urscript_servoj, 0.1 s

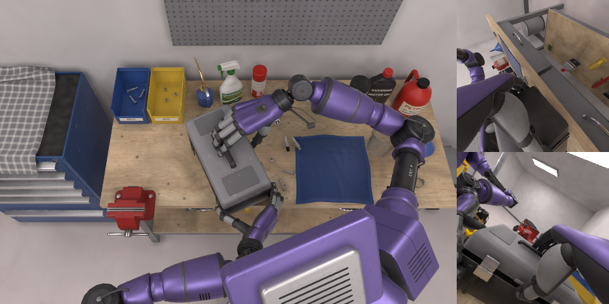R joints 51 70 -36 111 121 -57 -44, 665 -351 178, 14 40 -91, 31 85 42, 131, tips 26 2 218, 36 160 221, 7 158 219, -22 160 213, -48 159 190. L joints 81 6 -102 128 5 -69 -5, 519 -243 60, 91 -27 -33, 35 91 22, 168, tips 27 29 209, 32 -200 207, 5 -196 210, -22 -192 208, -49 -189 174. Torso joints 433. Camera 188 151 1509, 33 -31 -89, -70 -71 -1
servoj([0.8831, 1.2300, -0.6244, 1.9375, 2.1165, -0.9971, -0.7658]) # right
rq_move(57) # right
set_thumb([0.026, 0.002, 0.218]) # right
set_index([0.036, 0.160, 0.221]) # right
set_middle([0.007, 0.158, 0.219]) # right
set_ring([-0.022, 0.160, 0.213]) # right
set_little([-0.048, 0.159, 0.190]) # right
servoj([1.4065, 0.0970, -1.7835, 2.2301, 0.0908, -1.2042, -0.0913]) # left
rq_move(0) # left
set_thumb([0.027, 0.029, 0.209]) # left
set_index([0.032, -0.200, 0.207]) # left
set_middle([0.005, -0.196, 0.210]) # left
set_ring([-0.022, -0.192, 0.208]) # left
set_little([-0.049, -0.189, 0.174]) # left
set_torso([0.433])

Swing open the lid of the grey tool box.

servoj([0.9252, 1.2145, -0.6416, 1.9355, 2.0782, -1.0311, -0.7206]) # right
rq_move(79) # right
set_thumb([0.026, 0.030, 0.219]) # right
set_index([0.036, 0.150, 0.222]) # right
set_middle([0.007, 0.150, 0.219]) # right
set_ring([-0.022, 0.156, 0.213]) # right
set_little([-0.048, 0.160, 0.190]) # right
servoj([1.4160, 0.0888, -1.7940, 2.2184, 0.1091, -1.2009, -0.1090]) # left
set_thumb([0.027, 0.006, 0.213]) # left
set_index([0.036, -0.182, 0.213]) # left
set_middle([0.007, -0.189, 0.211]) # left
set_ring([-0.022, -0.189, 0.208]) # left
set_little([-0.049, -0.188, 0.175]) # left
